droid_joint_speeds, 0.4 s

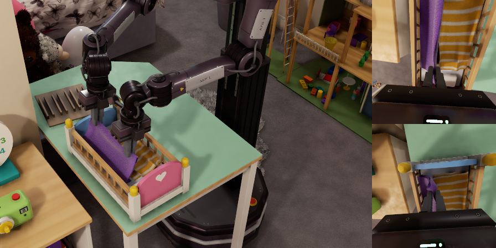R joints 25 -1 -29 63 -42 -77 -22, 523 -20 889, 10 0 -99, -99 -2 -10, 8. L joints 9 1 -9 80 -11 -83 -69, 517 161 889, 10 0 -99, -99 -2 -10, 6. Torso joints 916. Base. Camera 1088 1102 1964, -48 -58 -66, -79 62 4

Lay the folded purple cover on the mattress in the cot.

[-0.13, 0.01, -0.06, -0.08, 0.02, 0.07, 0.01, 0.93, -0.15, 0.02, -0.03, -0.06, 0.00, 0.05, 0.03, 0.94, 0.000, 0.000, 0.000, 0.000]
